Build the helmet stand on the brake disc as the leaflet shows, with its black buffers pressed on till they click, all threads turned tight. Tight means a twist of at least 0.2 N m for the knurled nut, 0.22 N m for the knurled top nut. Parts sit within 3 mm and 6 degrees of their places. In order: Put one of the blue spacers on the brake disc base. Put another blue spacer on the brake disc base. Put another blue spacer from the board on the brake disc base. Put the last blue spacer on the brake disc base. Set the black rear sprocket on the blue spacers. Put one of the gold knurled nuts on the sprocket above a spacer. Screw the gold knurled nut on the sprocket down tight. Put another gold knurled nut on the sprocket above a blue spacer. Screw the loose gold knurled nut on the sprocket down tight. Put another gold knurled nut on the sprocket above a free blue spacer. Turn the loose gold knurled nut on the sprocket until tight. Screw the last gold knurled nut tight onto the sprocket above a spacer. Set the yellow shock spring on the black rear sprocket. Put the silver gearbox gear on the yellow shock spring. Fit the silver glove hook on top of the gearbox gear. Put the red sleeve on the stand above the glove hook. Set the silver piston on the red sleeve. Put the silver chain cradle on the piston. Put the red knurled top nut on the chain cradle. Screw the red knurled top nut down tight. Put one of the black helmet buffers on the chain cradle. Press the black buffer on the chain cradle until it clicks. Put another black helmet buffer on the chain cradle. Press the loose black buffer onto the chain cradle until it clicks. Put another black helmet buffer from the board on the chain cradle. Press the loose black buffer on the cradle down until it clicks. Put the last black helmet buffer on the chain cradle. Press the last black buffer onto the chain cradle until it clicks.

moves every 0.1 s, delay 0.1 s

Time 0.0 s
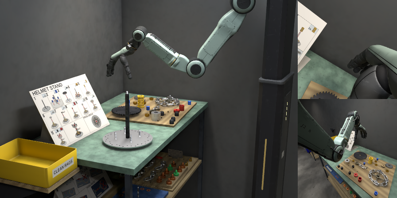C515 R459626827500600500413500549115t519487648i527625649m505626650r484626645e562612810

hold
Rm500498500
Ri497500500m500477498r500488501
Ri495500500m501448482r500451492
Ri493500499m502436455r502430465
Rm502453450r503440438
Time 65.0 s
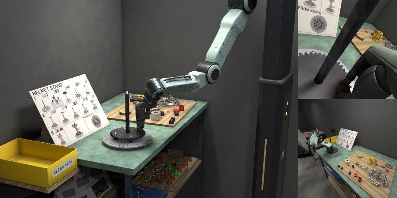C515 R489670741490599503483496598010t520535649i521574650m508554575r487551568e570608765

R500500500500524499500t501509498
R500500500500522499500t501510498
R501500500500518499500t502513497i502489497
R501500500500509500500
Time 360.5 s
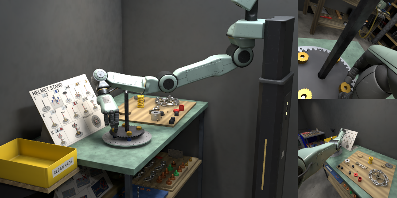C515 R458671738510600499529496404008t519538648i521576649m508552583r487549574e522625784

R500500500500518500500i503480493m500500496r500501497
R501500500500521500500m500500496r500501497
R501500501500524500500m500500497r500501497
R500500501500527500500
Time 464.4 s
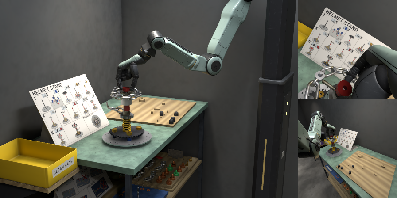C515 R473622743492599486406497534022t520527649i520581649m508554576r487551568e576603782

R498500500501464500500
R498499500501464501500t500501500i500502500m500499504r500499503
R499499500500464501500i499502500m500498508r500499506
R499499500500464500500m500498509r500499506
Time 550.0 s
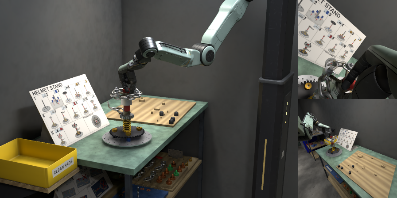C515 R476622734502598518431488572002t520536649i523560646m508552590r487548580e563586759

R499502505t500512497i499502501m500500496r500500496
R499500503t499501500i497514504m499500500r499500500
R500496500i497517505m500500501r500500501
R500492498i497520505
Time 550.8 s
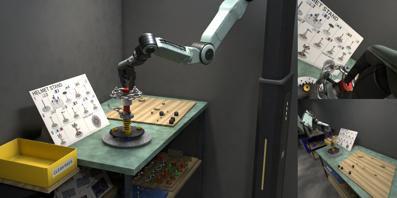C515 R476617733502598519431488572010t519539649i520583652m508552589r487548579e562584757

Ri501491498
hold
Ri500496500
R500499501500499500500t500498500i500500499
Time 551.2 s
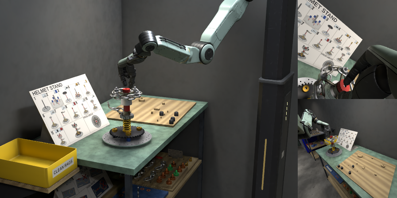C515 R476615733502598519431488572006t519539649i521575650m508552589r487548579e562584757

R499496502499494500500t500494500i499504500
R499494504497489501500t500491500i499508500
R500494505496485501500t500489500i499511500
R500496505496483501500t500489500i499511500
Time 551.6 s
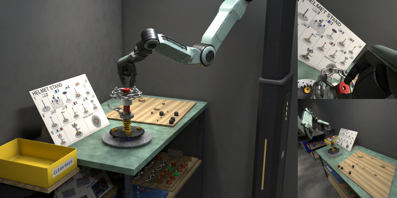C515 R475613733500599516424489564015t519532649i520580650m508552589r487548579e564586759

R499498505496482501500t500491500i499509500
R499499504496482501500
R500499503496482501500
R500500503496483501500
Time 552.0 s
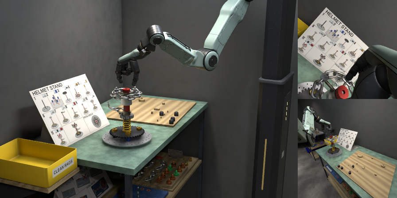C515 R475612735495599510409492541030t519522649i519590650m508552589r487548579e569594767

R500500502496483500500
R500500503496482500500
R501500503496482500500
R501501504496482499500
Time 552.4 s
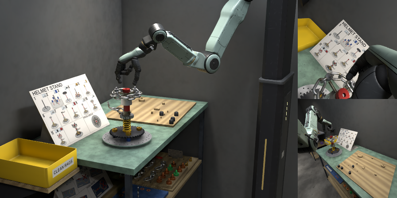C515 R475612736493600502401493515031t519522649i519590650m508552589r487548579e572598774

R499501505496482499500
R499502506496482498500
R498504507496482498500
R496508509496483498500
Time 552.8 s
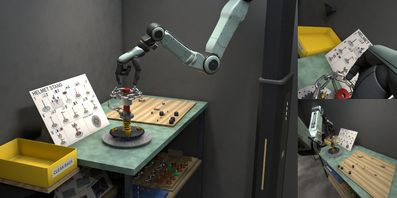C515 R475613737496600495401495488031t519522649i519591650m508552589r487548579e573601781

R496512509497486498500
R496513508498489498500
R498508505498494499500
R499503502
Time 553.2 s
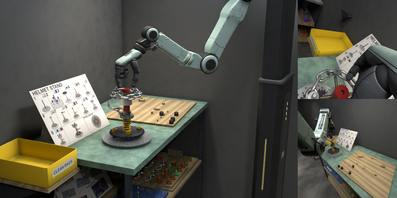C515 R473618741500600491405497469031t519522649i519591650m508552589r487548579e572602787

R500500500500500500500
hold
R500500500
R500506500
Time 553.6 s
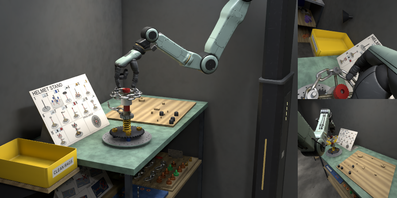C515 R473618741500600491405497468031t519522649i519591650m508552589r487548579e572602787

R500512500
R500514500
R500514501
R500514501
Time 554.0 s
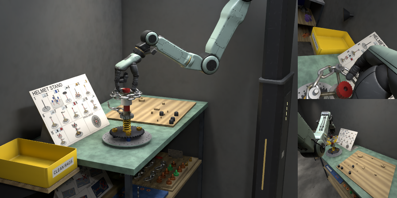C515 R473623741500600491405497468031t519522649i519591650m508552589r487548579e573603788

R501512501500499500500
R500507500500493500500
R500502500500488500500
R499499501500487500500
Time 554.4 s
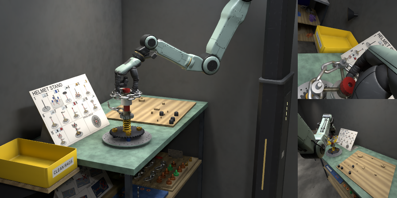C515 R473627741501600491408497461031t519522649i519591650m508552589r487548579e574603789

R500500500500488500500
R500500500500490500500
R500499500500493500500
R500499500500494500500
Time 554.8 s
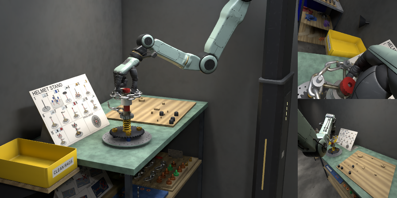C515 R473627741502600492415497447031t520521649i519591650m508552589r487548579e572602790

R500500500500495500500t499500499
hold
Rt497501499i501499499
hold
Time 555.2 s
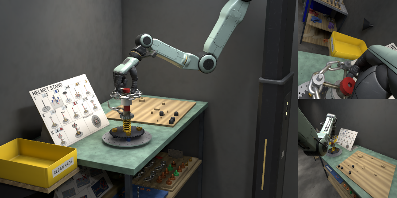C515 R473627741503600492418497443032t521521648i519591650m508552589r487548579e571602790

Rt496501500
R500499500500499500500i501499500
R500499500500498500500t498503500i501497500
R500500500500496500500t499508499i502493500m500500497r500500497
R500500500500495500500t499513498i502488499m500500496r500500496
R500500500500496500500
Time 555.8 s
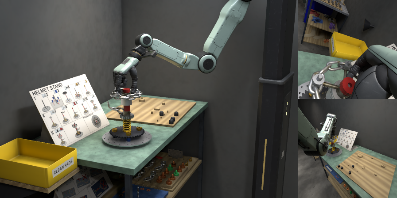C515 R473627741503600492420497441031t522522649i519591650m508552589r487548579e570601790

Rt497507499i501492499m500500496r500500497
R501502500500498499500t496501500i501496500m500500496r500500497
Rt496498500i501498500m500500496r500500497
Rt496497500i501499500m500500497r500501497
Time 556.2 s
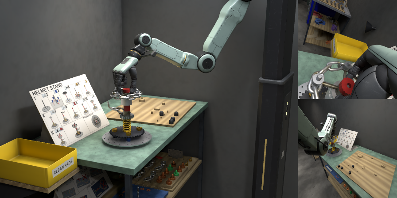C515 R473626741503600492421497438022t524528648i519587650m508552583r487549574e569601791

Rt496497500i501500500m500501499r500501499
R501503500500498500500t496496501i501501500m500500502r500501501
R501503500500496500500m500500503r500500503
R501503500500495499500i500501500m500500504
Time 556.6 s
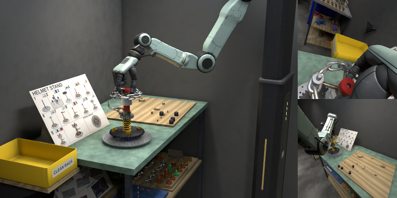C515 R473627741503600492422497437025t524527648i519588650m508553582r487550573e569601791

R501503500500496499500r500499503
Rt495497500i500501500m500500503
Rr500500502
hold
Rm500500501r500500501
